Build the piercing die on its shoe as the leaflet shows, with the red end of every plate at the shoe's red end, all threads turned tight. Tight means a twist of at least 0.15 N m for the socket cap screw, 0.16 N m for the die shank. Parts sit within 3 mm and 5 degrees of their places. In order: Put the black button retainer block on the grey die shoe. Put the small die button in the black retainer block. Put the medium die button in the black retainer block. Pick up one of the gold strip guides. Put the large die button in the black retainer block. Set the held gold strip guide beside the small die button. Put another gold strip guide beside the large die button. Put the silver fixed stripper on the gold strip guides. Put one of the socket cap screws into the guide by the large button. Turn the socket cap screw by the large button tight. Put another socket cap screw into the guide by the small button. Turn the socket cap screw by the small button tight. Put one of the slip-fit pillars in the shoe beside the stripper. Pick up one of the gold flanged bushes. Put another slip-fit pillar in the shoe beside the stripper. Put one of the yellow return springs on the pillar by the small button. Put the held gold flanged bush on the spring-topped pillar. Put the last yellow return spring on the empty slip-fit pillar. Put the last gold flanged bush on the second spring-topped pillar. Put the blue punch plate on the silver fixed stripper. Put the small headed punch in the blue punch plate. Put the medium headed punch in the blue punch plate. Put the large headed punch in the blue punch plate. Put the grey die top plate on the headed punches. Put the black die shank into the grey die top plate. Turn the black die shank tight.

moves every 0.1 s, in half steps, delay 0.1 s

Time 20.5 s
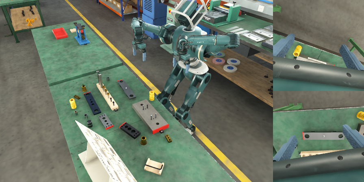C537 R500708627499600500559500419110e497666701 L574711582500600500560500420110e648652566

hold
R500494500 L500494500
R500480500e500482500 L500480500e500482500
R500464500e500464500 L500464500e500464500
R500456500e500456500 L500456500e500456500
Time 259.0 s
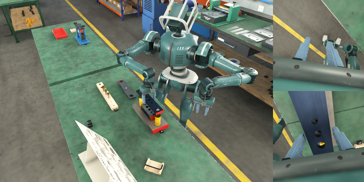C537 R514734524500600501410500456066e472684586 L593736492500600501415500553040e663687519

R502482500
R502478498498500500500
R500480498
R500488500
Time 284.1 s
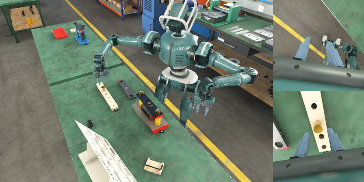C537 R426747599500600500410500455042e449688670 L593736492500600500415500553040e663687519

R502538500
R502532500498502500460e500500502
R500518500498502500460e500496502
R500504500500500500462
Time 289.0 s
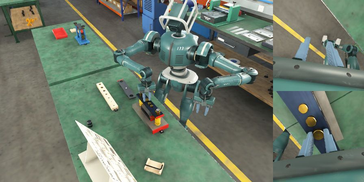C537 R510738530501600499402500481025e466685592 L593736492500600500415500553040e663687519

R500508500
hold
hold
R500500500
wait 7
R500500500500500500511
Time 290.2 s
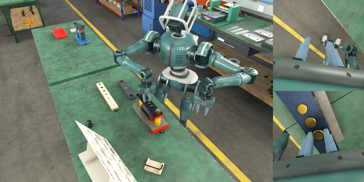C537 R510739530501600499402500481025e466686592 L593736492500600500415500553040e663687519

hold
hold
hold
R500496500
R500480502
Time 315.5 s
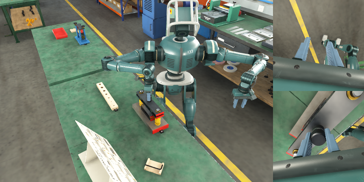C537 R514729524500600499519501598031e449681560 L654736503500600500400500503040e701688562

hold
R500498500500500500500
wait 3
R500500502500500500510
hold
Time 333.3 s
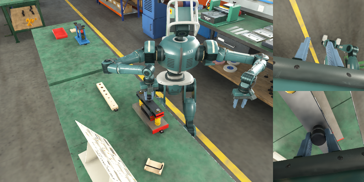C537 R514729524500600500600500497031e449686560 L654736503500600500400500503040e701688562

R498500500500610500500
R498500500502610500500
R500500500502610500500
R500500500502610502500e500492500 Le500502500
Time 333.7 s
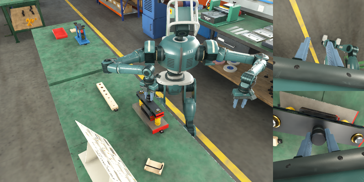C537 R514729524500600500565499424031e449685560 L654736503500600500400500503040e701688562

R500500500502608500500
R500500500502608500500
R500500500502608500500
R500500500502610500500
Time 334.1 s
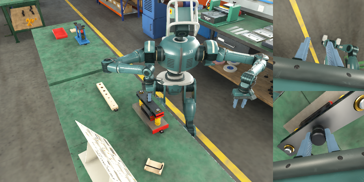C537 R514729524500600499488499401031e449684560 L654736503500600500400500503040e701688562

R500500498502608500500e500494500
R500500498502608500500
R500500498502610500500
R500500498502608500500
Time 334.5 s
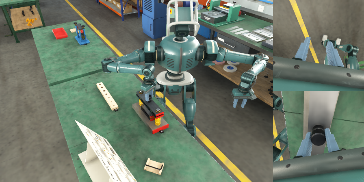C537 R514729524500600499425499434031e449684560 L654736503500600500400500503040e701688562

R500500498502608500500e500492500
R500500498502610500500
R500500498502608500500
R500500498502608500500
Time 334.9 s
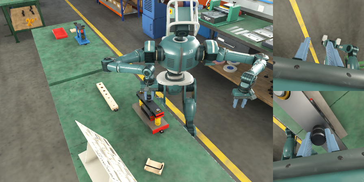C537 R514729524500600499401500510031e449683560 L654736503500600500400500503040e701688562

R500500498502610500500
R498500498502610500500
R498500498502608500500e496492504
R500500498500608500500
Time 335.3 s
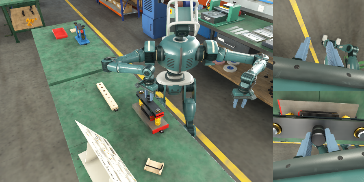C537 R514729524500600500440500580031e449683560 L654736503500600500400500503040e701688562

R500500500500608500500
R498500498500592500500
R498500498500550500500
hold
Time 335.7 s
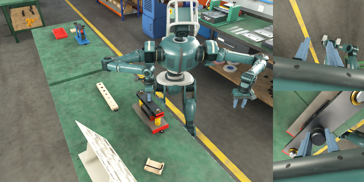C537 R514729524500600500514500599031e449682560 L654736503500600500400500503040e701688562

hold
R498500498500500498510
hold
hold
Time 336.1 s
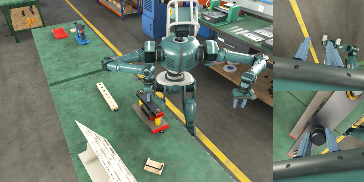C537 R514729523500600500520500598037e449682560 L654736503500600500400500503040e701688562

hold
R500500502500496500500
R500500502500462500500
R500498500500420500500
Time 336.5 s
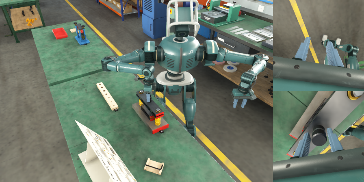C537 R514729523500600500519500598041e449682561 L654736503500600500400500503040e701688562

R502498500500398500500e504496496
R500500500500392500500
R500500500500392500500
R500500500500392500500
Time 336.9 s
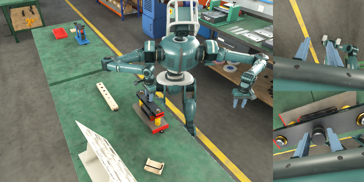C537 R514729524500600500442500582041e449682560 L654736503500600500400500503040e701688562

R500500500498392498500
R500500500498392498500e500502502
R500500500500392500500
R500500500500392500500
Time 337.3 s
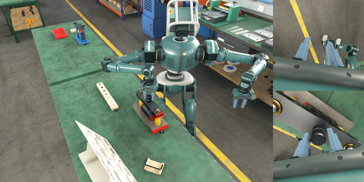C537 R514729524500600500401500513041e449683560 L654736503500600500400500503040e701688562

R500500500500392500500e500498500
R500500500500390500500
R500500500500392498500
R500500500500392498500
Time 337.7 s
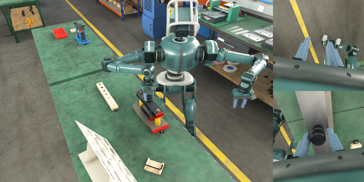C537 R514729524500600500418500443041e449683560 L654736503500600500400500503040e701688562

R500500500500390500500
R500500500500392500500e502498498
R500500500500394498500
R500500500498392498500
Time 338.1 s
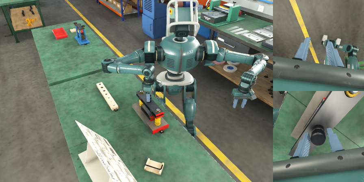C537 R514729524500600501485500401041e449684560 L654736503500600500400500503040e701688562

R500502500498390500500
R500500500500390500500
R500500500500392500500e500500498
R500500500500394500500
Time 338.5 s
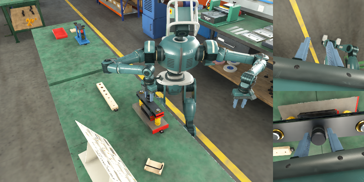C537 R514729524500600500564500423041e449686560 L654736503500600500400500503040e701688562

R500500500500394498500
R500500500500392498500
R500500500500392500500e500500498
R500500500500394500460
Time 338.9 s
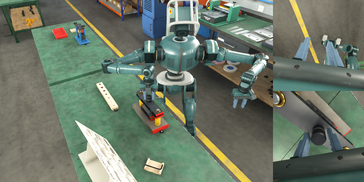C537 R514729524501600500600499504041e449686560 L654736503500600500400500503040e701688562

R500500500500430500500
R498500500500472500500
R498500500
R498500500500504500500
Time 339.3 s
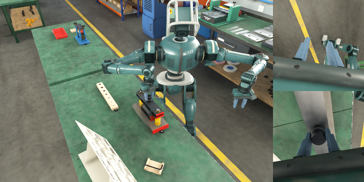C537 R514729524500600500589500545032e449686560 L654736503500600500400500503040e701688562

R498500500500540500500
R498500500500584500500
R498500500500608502500e498492500
R498500500500612502500
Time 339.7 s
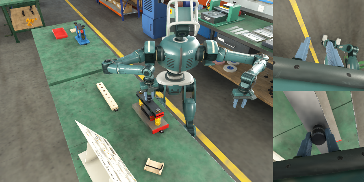C537 R514729523500600500599500516031e449686560 L654736503500600500400500503040e701688562

R498500500500612502500
R498500500502612502500
R500500500502610500500
R500500500502614502500e500492500 Le500502500
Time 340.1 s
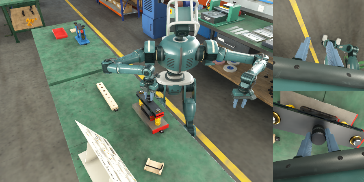C537 R514729524500600500570499428031e449686560 L654736503500600500400500503040e701688562

R500500500502614502500
R500500500502612500500
R500500500502610500500
R500500500502612500500
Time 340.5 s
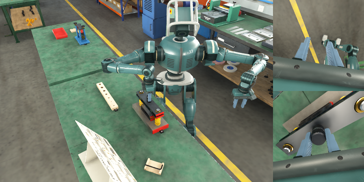C537 R514729524500600499502499400031e449685560 L654736503500600500400500503040e701688562

R500500500502612500500e498492502
R500500498502612500500
R500500498502612500500
R500500498502612500500
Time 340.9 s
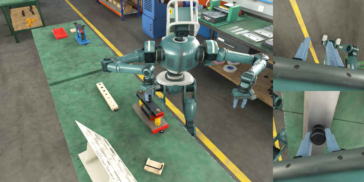C537 R514729524500600499426499433031e449684560 L654736503500600500400500503040e701688562

R500500498502612500500
R500500498502612500500e500492500
R500500498502610500500
R500500498502612500500
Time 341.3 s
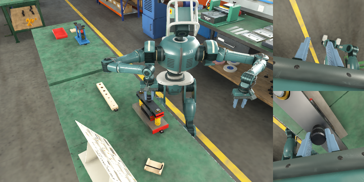C537 R514729524500600499401500511031e449683560 L654736503500600500400500503040e701688562

R500500498502614500500
R498500498502612500500
R498500498502610500500e498494502
R498500498502612500500
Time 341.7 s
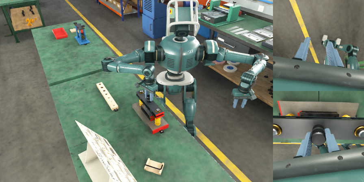C537 R514729524500600500442500582031e449683560 L654736503500600500400500503040e701688562

R498500498500578500500
R500500500500532500500
hold
hold
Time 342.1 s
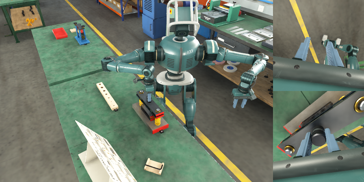C537 R514729524500600500492500600031e449682561 L654736503500600500400500503040e701688562

R502500500500504500511
hold
hold
hold
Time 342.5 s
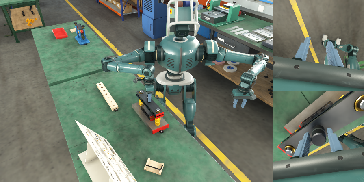C537 R514729524500600500493500600042e449682560 L654736503500600500400500503040e701688562

R498492500
R498470500
R504450504500498500500
R513442513500488500500
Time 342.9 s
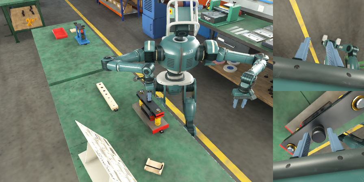C537 R514725524500600500494500600042e449681560 L654736503500600500400500503040e701688562

R529452529502472500528
R553476553500448500500e522478474
R571500569500432500500
R576512577500426500500
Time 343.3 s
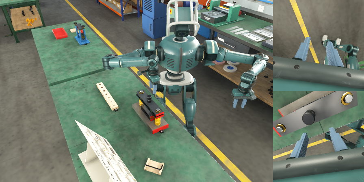C537 R523717532500600500465500594056e452676557 L654736503500600500400500503040e701688562

R567516568502434500500
R549516549502452500500
R529510529500472498500
R511504513500486498500
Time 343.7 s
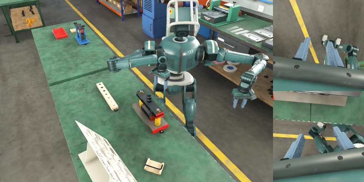C537 R536720545499600500428500570070e461675546 L654736503500600500400500503040e701688562

hold
R500500500
hold
hold
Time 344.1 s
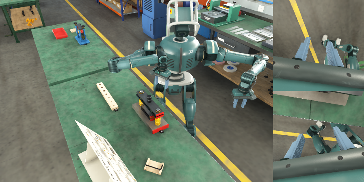C537 R536720546500600500426500567070e462675545 L654736503500600500400500503040e701688562

hold
hold
hold
hold
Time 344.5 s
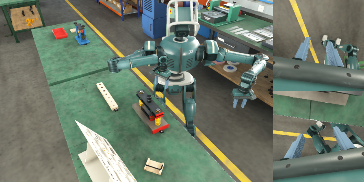C537 R536720546500600500426500567070e462675545 L654736503500600500400500503040e701688562

hold
hold
hold
hold
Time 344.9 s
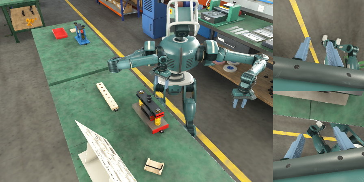C537 R536720546500600500426500567070e462675545 L654736503500600500400500503040e701688562

done
